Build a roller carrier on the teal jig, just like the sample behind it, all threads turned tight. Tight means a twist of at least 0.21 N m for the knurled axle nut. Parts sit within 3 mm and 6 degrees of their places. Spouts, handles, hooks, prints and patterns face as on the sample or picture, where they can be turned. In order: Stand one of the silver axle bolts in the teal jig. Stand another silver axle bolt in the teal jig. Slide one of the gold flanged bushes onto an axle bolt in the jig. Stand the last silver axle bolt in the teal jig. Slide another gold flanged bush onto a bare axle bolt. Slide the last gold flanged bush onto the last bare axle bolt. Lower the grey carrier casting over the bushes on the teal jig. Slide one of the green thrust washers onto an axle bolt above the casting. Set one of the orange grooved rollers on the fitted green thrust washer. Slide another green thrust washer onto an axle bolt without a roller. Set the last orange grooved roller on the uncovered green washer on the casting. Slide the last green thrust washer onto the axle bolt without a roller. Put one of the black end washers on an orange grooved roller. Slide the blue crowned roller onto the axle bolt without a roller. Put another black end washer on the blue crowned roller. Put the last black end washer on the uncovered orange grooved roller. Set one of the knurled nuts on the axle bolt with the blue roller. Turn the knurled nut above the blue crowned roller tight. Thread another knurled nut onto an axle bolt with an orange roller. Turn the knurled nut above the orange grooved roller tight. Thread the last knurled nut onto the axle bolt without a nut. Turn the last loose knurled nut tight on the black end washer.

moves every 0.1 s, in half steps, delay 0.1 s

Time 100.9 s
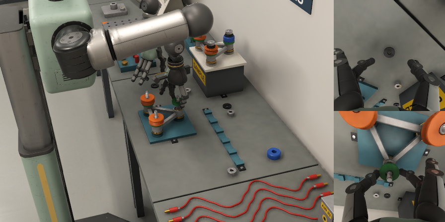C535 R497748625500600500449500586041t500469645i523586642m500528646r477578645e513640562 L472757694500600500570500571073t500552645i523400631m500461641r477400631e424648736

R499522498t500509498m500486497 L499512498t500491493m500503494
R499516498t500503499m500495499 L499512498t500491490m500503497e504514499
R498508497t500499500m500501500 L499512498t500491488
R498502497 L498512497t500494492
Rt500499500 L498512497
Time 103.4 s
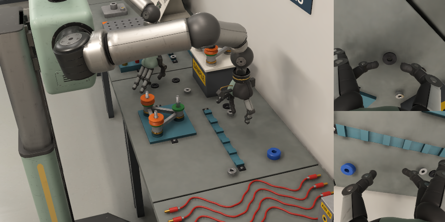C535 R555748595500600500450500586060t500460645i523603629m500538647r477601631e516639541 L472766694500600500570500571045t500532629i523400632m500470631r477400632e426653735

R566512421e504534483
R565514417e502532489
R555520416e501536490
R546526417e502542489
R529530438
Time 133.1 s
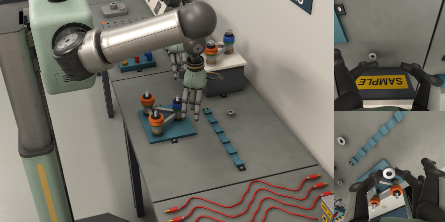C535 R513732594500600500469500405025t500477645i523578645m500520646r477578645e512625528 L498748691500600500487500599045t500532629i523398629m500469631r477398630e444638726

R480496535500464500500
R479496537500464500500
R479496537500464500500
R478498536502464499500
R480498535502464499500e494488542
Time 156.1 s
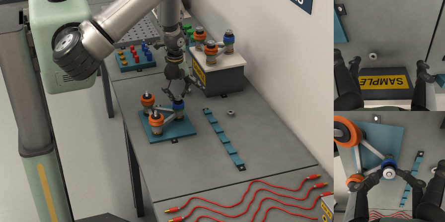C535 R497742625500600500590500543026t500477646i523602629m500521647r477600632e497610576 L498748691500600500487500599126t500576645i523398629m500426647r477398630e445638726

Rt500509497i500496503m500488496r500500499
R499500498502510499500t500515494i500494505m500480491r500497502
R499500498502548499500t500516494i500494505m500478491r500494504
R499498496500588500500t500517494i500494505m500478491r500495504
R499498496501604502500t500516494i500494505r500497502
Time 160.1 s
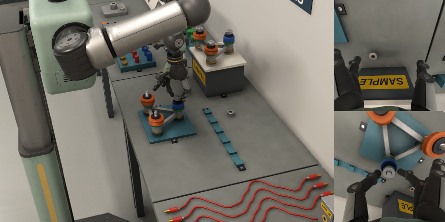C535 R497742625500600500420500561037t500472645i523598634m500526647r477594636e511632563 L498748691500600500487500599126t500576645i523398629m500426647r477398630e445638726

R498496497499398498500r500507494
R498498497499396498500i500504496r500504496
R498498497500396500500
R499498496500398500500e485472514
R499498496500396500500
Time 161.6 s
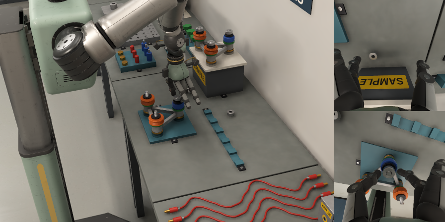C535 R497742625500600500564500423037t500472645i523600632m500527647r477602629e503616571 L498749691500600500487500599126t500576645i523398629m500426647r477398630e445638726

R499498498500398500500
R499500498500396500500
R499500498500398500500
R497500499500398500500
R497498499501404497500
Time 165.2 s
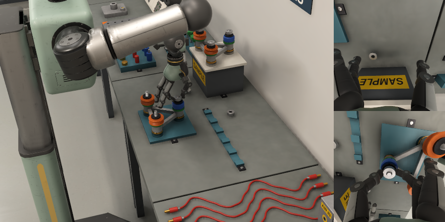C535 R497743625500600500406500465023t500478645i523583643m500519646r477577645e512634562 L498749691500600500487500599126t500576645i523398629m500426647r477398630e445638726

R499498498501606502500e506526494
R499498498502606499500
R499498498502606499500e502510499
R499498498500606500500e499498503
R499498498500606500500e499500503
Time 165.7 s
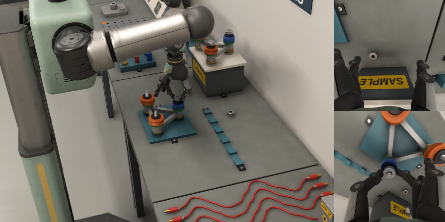C535 R497743625500600500420500561023t500479645i523583643m500520647r477577645e514640560 L498748691500600500487500599126t500576645i523398629m500426647r477398630e445638726

R499498498500602500500e499496503
R499498498501574502500
R499498498500544500500
R499498498502522499500
hold
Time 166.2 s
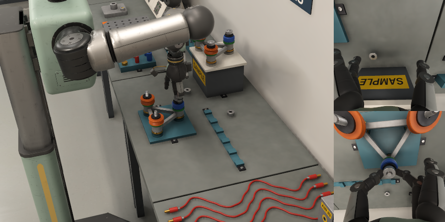C535 R497743625500600500476500597024t500478645i523583643m500520647r477577645e514641560 L498748691500600500487500599126t500576645i523398629m500426647r477398630e445638726

hold
R499498498500520500500t500519492m500472487r500501500e499502503
R499498498500538500500t500529486i500501499m500459476r500503499
R499498498500530500500t500533483i500500499m500455470r500501500
Ri500499500
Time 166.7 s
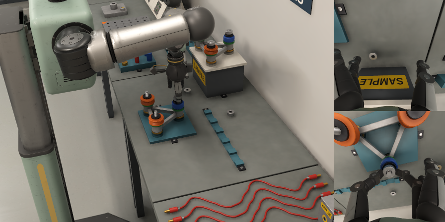C535 R498743625500600500494500600022t500479645i523583643m500519646r477579644e514641560 L498748691500600500487500599126t500576645i523398629m500426647r477398630e445638726

Ri500497501m500455471 L498496497
Ri500495502r500499500
R496498498t500525489i500497501m500464481
Rt500509497i500501500m500487495
Rt500499500i500503499m500500501r500501500
Ri500503499m500501500
R496498498
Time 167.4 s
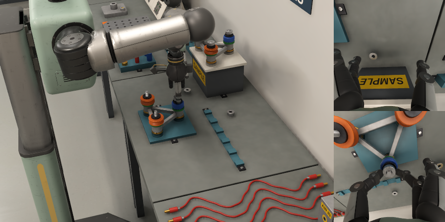C535 R498743625500600500496500600025t500477645i523581644m500520647r477579645e514642560 L498748691500600500487500599126t500576645i523398629m500426647r477398630e445638726

Rt500500499m500500499
Rt500498499m500502499
Rt500495500i500507496m500505500r500508496
Rt500495500i500513492m500505500r500514492
Ri500513491r500514492
Rt500499500i500512491r500513491
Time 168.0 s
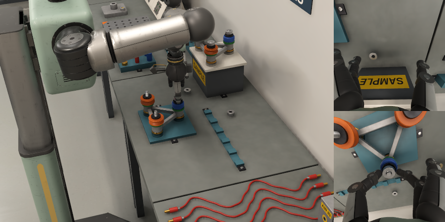C535 R497743625500600500496500600034t500473645i523588640m500525646r477586641e514642560 L498748691500600500487500599126t500576645i523398629m500426647r477398630e445638726

Ri500509493r500510492
R501498497500496500500r500508493
R498498497500472500500i500503497
R498498497500448500500i500501499
R498498497500436500500i500501499e496480505
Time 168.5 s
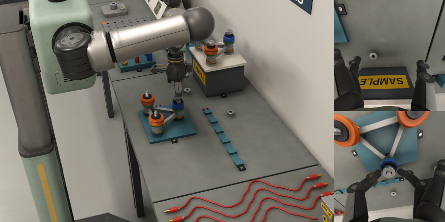C535 R497743625500600500487500599037t500472645i523601630m500526646r477601630e514641560 L498748691500600500487500599126t500576645i523398629m500426647r477398630e445638726

R497498499500440500500
R496498498500462500500
R499498498
hold
hold
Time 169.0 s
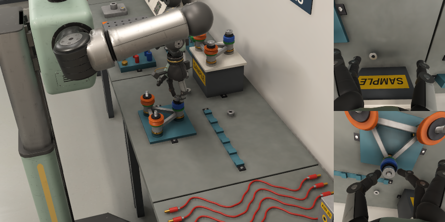C535 R497743625500600500449500586037t500472645i523602629m500526646r477602629e513638561 L498748691500600500487500599126t500576645i523398629m500426647r477398630e445638726

R498500497t500501500m500499500
Rt500505500m500496500
hold
Rt500505500m500496500
Rt500505500m500496500
Rt500499500m500496500
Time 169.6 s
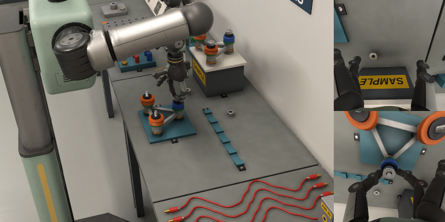C535 R497743625500600500449500586029t500476645i523602629m500523646r477602629e513638561 L498748691500600500487500599126t500576645i523398629m500426647r477398630e445638726

Rt500499500m500496500
Rt500512496i500498502m500484494r500498502
Rt500525490i500494505m500468484r500495504
R498500497499502498500t500534483m500457473r500494505
R499498498500516500500i500494505r500494505
R499498498502528499500i500494505m500456473r500494505
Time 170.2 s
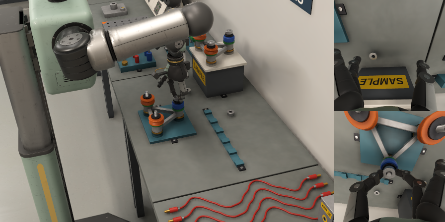C535 R497743625500600500450500587022t500479644i523598633m500519646r477598633e513638561 L498748691500600500487500599126t500576645i523398629m500426647r477398630e445638726

R499498498502522499500i500493505r500493505
Ri500493505m500456472r500493504
Ri500493504r500493504
Ri500493504r500493504
R499498498500502500500i500494503r500493504
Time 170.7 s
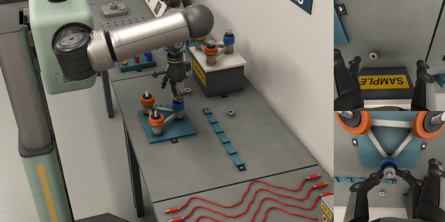C535 R497743625500600500462500593022t500479644i523589640m500519646r477588639e513640561 L498748691500600500487500599126t500576645i523398629m500426647r477398630e445638726

R499498498500508500500i500494503r500493504
R498498497500516500500i500495503r500493503
Ri500495502
hold
hold
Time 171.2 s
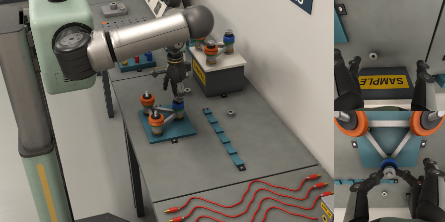C535 R497743625500600500468500595022t500480644i523580644m500519646r477578645e514640560 L498748691500600500487500599126t500576645i523398629m500426647r477398630e445638726

R499498498500510500500
R499498498500516500500
R499498498500512500500
R499498498500506500500
hold
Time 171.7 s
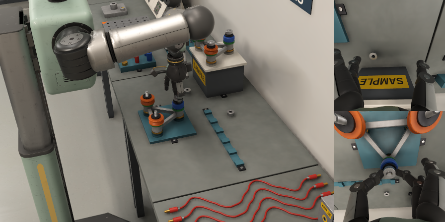C535 R497743625500600500474500597022t500480644i523578645m500519646r477577645e514641560 L498748691500600500487500599126t500576645i523398629m500426647r477398630e445638726

hold
R498496497500500500500t500516494m500475490 L502500492t500496500m500504500
R498496497500496500500t500501500m500499500 L507500486t500493500m500507500
R499496498t500499500m500501500 L510500482t500490500m500510500
L510500482t500490499m500510500
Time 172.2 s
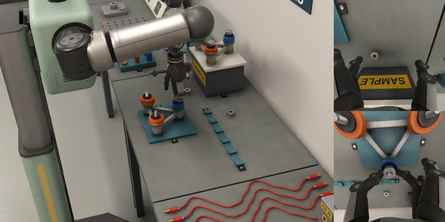C535 R497743625500600500473500596025t500478645i523578645m500521646r477577645e514641560 L499749689500600500487500599121t500570646i523398629m500431647r477398630e446638725

Rt500500499 L508500483t500491499m500510500
R496496498t500499500i500502499m500500499r500502499 L508500483t500493499m500510499
Rt500496500i500503499m500504500r500503499 L508502483t500494500m500511500
R499492498500498500500t500492500i500512494m500508500r500514493 L508502483t500494500m500511500
R499484498500492500500t500492500i500514492r500517491 L508502483t500493500m500511500
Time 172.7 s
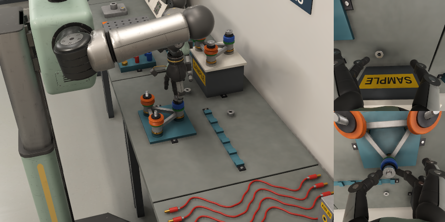C535 R497743625500600500473500596031t500475645i523581644m500523646r477580644e514640560 L502750685500600500487500599094t500559645i523398629m500448647r477398630e450639722

R501476497502486499500t500495500i500513492r500516490 L508502483t500492500m500511500
R506474498501476497500t500499500i500513491m500501500r500511492e496472498 L506502484t500492500m500512500
R513476498499466498500i500510492 L507504486t500491500m500512500
R519482500498464501500 L507506486t500491500m500512500
R523488499500464500500i500502498r500504496 L507506486t500491500m500505500
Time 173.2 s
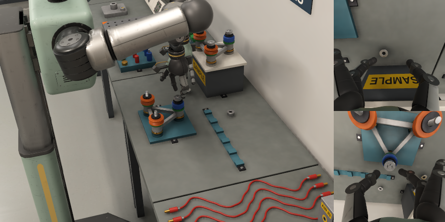C535 R499737626500600500453500588042t500469645i523600632m500529646r477599632e513635560 L504751681500600500487500599066t500549645i523398629m500465647r477398630e454640720

R526492500500464500500i500504496 L506506484t500491500m500505500
R526492500500462500500i500504496 L506508484t500491500
R524494501500464500500r500503498 L506510487t500491500
R524496501500464500500r500502498 L505512490t500497500
R526498500500464500500r500504497 L503514491t500497499i500501501m500507499r500501500
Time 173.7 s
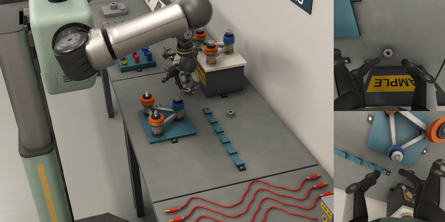C535 R507735626500600500426500567042t500470645i523598633m500529646r477600631e512632559 L507754678500600500487500599048t500537645i523398629m500471647r477398630e457642717

R526498500501464497500r500502498e494484506 L503514493i500500499m500500499r500500499
R526498500501464497500i500504496 L501514494t500495500m500499500r500499499
R526498500500462500500 L499516496t500496499i500500499m500502499r500499499e511506491
R526500500500464500500r500503497 L498516497t500492499i500502502m500510498r500502502
R526500500500464500500 L498512497t500498500i500499500m500498500r500500501
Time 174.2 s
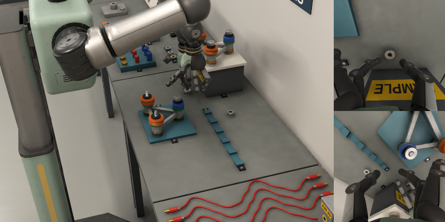C535 R514735627500600500407500537042t500470645i523598633m500529646r477600632e511628561 L507759677500600500487500599041t500532645i523398629m500474646r477398629e459644716

R526500500500464500500i500504496 L498508497m500495501
R526500500500464500500 L499504498r500499499
R524502501500464500500r500503497
R526502500501462497500 Lr500498498
R526502500502462499500i500504496
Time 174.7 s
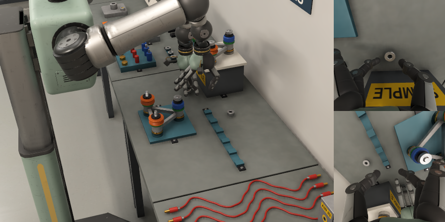C535 R522736628500600500400500503042t500470645i523598633m500529646r477601631e510627563 L507761677500600500487500599042t500531645i523397629m500471646r477400631e460645715

R524502501500464500500
R526502500500466500500
R526504500500464500500
R524504501499464498500
R524504501501464497500i500504496
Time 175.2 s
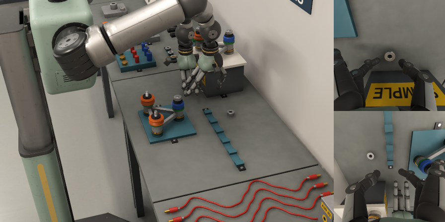C535 R530737629500600500405500469042t500470645i523597634m500529646r477600631e509626565 L507761677500600500487500599042t500531645i523397629m500471646r477399631e460645715

R524506501502464499500
R524506501500464500500e500518512
R525508498500464500500e504524509
R523510499500464500500i500504497e504526509
R523510499500462500500e504528509
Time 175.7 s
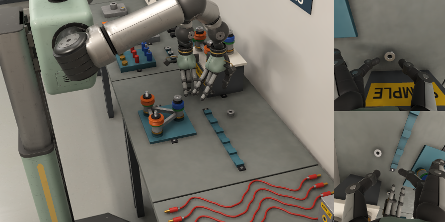C535 R537739630500600500421500439042t500470645i523597634m500529646r477600631e509629568 L507760677500600500487500599042t500531645i523397629m500471646r477399631e460645715

R522512500500464500500e503532512
R522512500501464497500i500504496e502526511
R521514499501464497500e502528511
R519516497500464500500i500504497e502534513
R516518499500464500500i500502498e500532514
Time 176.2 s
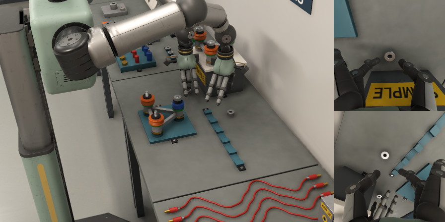C535 R543743630500600500447500415042t500470645i523599632m500529646r477600631e510635570 L507760677500600500487500599042t500531645i523397629m500471646r477399631e460645715

R514520500500464500500i500504497e498530516
R513522498499464498500i500502498e498532516
R511524498499462498500i500501499e500534512
R508524497502464499500e496530512
R503526498500464500500i500502498e499530513
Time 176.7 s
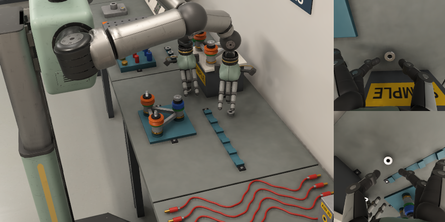C535 R547750631500600500479500402042t500470645i523601631m500529646r477600631e510643573 L507761677500600500487500599042t500531645i523397629m500471646r477399631e460645715

R503524498500464500500e497532514
R502526499500464500500e495528515
R502526499502464499500e498524511
R499524496500464500500e495530510
R499520496500466500500e495530510
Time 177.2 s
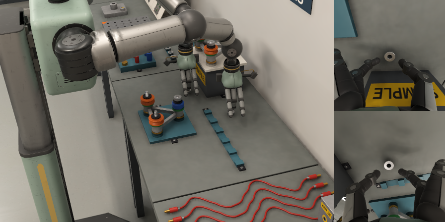C535 R549757631500600500514500401042t500470645i523601631m500529646r477600631e509649575 L507760677500600500487500599042t500531645i523397629m500471646r477399631e460646715

R498516497499478498500e497524509
R498506497e496516505
R496500498
hold
hold
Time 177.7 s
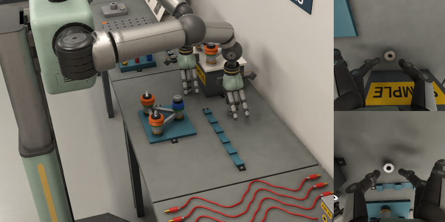C535 R549760631500600500527500404042t500470645i523601631m500529646r477600631e509653576 L507760677500600500487500599042t500531645i523397629m500471646r477399631e460645715

hold
L498512497
L496526498500498500500t500499500m500501500r500498498
L494528499t500495500m500504500
L497522499e503526501
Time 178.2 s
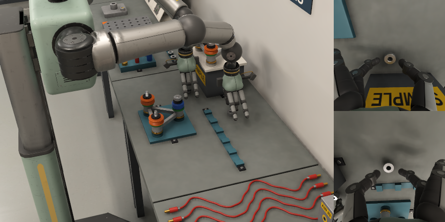C535 R549761631500600500527499404042t500470645i523601631m500529646r477600631e509654576 L507764677500600500486500599041t500530645i523397629m500471646r477399631e460647715

L498516497t500495500m500504500e503526501
L499510498t500495500m500504500e502520499
Lt500495500m500504500e502514499
Lt500495500m500504500
L498498497t500495500m500504500
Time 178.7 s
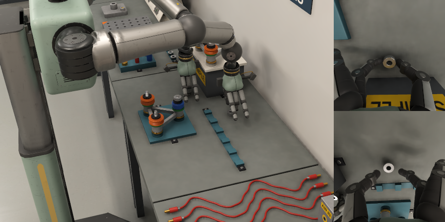C535 R549760631500600500526499404042t500470645i523601631m500529646r477600631e509654576 L507768677500600500486500599028t500523645i523397629m500478646r477400631e460652715

Lt500499500m500501500
L498494497t500496499i500502502m500507498r500499499
L499488498t500492497i500505504m500514495r500502502
L499472498500498500500t500489496i500506505m500518494r500505504
L495454496500494500500i500506505r500507505
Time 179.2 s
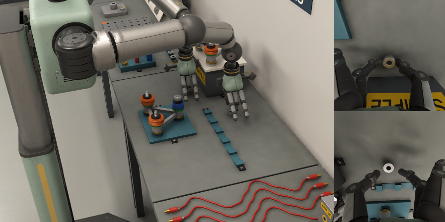C535 R549761631500600499526499404042t500470645i523601631m500529646r477600631e509654576 L507766677500600500486500599024t500522645i523401632m500480646r477401633e460652716

L493426493502488499500t500488496i500506505m500517494r500507505
L487406487500484500500i500506505r500507505e485450510
L475402473500482500500i500507505r500507504e486444507
L459410460500480500500r500507504e488446500
L446428447500480500500e496458493
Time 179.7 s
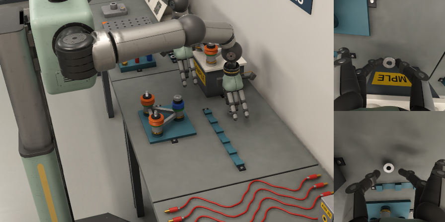C535 R549760631500600500526499404042t500470645i523601631m500529646r477600631e509654576 L503745673501600500473500596024t500521645i523409639m500480646r477413641e455641719

L436446434501482502500i500502501r500506503
L429462427501482502500i500503501
L426474424498482501500e517484479
L425484422498482501500i500504502r500504502e527480468
L425488422500480500500i500506503e536484460
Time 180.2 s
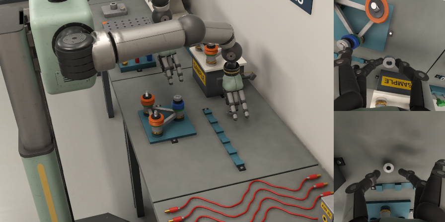C535 R549761631500600499526499404042t500470645i523601631m500529646r477600631e509654576 L485733655501600500456500590024t500521645i523414641m500480646r477419644e456633716

L426496424501480502500e544494454
L428504425499482503500i500505502e547502448
L448514446498482501500i500504502
L468520469498482501500
L485516484498488501500
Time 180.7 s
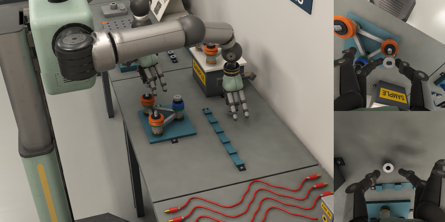C535 R549761631500600500526500404042t500470645i523601631m500529646r477600631e509654576 L469734637500600500441500581024t500521645i523421645m500480646r477422645e467631704

L494508494
hold
hold
hold
L497504499t500488496m500518494
L496508501
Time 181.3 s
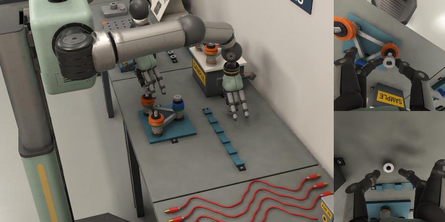C535 R549761631500600500526499404042t500470645i523601631m500529646r477600631e509654576 L468736636500600500438500579024t500521645i523422645m500480646r477422645e469634702

L496510501
L497508499
L499508498
L499510498
L498512497502500499500
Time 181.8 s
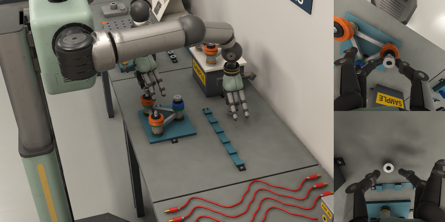C535 R549761631500600500526499404042t500470645i523601631m500529646r477600631e509654576 L467739637500600500439500579024t500521645i523422645m500480646r477422645e469636702

L498512497
L499510498
L497506499500508500500
L497504499500544500500
L497502499500584500500e498494501
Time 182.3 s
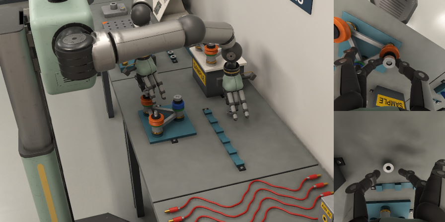C535 R549760631500600500526500404042t500470645i523601631m500529646r477600631e509654576 L467742637500600500440500580024t500521645i523422645m500480646r477422645e471638702

L497502499502606499500
L496502498502610499500
L496502498503608501500
L496502498503610501500e502494496
L496502498501608502500
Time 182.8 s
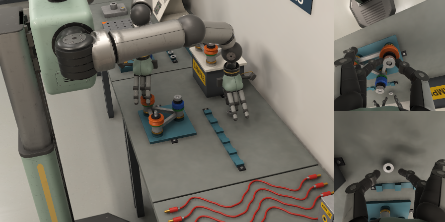C535 R549761631500600500526499404042t500470645i523601631m500529646r477600631e508654576 L467742637501600500527500596023t500521645i523422645m500480646r477422645e471637701

L494502499500610500500e498492497
L496502501502610499500
L496502501502610499500
L494502499503608501500
L496502501503610501500e501494497
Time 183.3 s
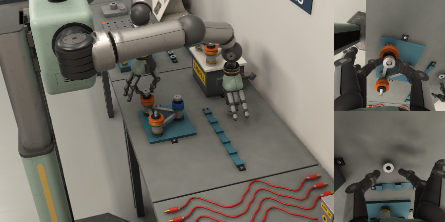C535 R549761631500600500526500404042t500470645i523601631m500529646r477600631e509654576 L467742637501600500596499528023t500521645i523422645m500480646r477422645e471634700

L497504499501610502500
L496504501501610502500e499494498
L496502501502608499500
L496502501502610499500
L497504499500610500500e499496498
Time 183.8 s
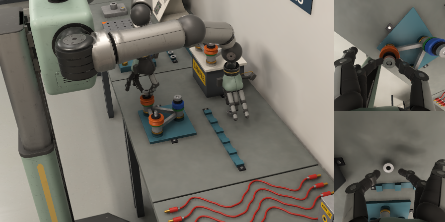C535 R549761631500600500526500404042t500470645i523601631m500529646r477600631e509654576 L467742637500600500574500433023t500521645i523422645m500480646r477422645e471632699

L498504501501610502500
L497502502503608501500
L496502501502610499500
L497504499500610500500e499494496
L498502501501608502500
